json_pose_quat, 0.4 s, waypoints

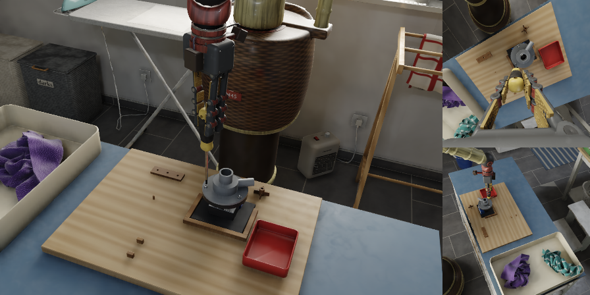R 631 127 291, 0 0 -100, 32 95 0, 31. Camera 1292 459 759, -74 -33 -59, -44 90 4
{"arm": {"position": [0.631, 0.127, 0.291], "rotation": [0.002, -0.161, -0.987, 0.000], "gripper": 0.031}}

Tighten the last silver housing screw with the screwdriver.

{"arm": {"position": [0.631, 0.131, 0.291], "rotation": [0.003, 0.315, -0.949, 0.001], "gripper": 0.000}}
